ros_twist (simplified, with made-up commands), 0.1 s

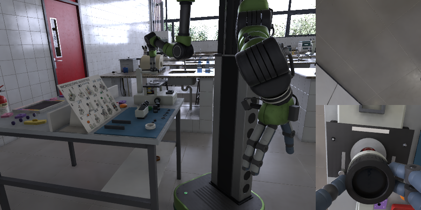R 86 -628 266, -1 2 -100, 57 82 1, 46, tips 0 -31 144, 12 32 147, -12 32 146. L 443 593 176, 0 0 -100, -100 0 0, 126, tips 0 75 145, 12 -74 147, -12 -74 147. Base. Camera 889 856 438, -47 -84 -27, -87 50 -4

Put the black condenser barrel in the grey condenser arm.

right_twist: {linear: {x: 0.000, y: 0.000, z: 0.000}, angular: {x: 0.00, y: 0.00, z: 0.00}}
right_gripper: {position: 0.032}
right_thumb: {thumb_x: 0.000, thumb_y: -0.111, thumb_z: 0.050}
right_index: {index_x: 0.000, index_y: 0.098, index_z: 0.038}
right_middle: {middle_x: 0.000, middle_y: 0.098, middle_z: 0.029}
left_twist: {linear: {x: 0.000, y: 0.000, z: 0.000}, angular: {x: 0.00, y: 0.00, z: 0.00}}
left_gripper: {position: 0.126}
left_thumb: {thumb_x: 0.000, thumb_y: 0.000, thumb_z: 0.000}
left_index: {index_x: 0.000, index_y: 0.000, index_z: 0.000}
left_middle: {middle_x: 0.000, middle_y: 0.000, middle_z: 0.000}
cmd_vel: {linear: {x: 0.000, y: 0.000}, angular: {z: 0.00}}
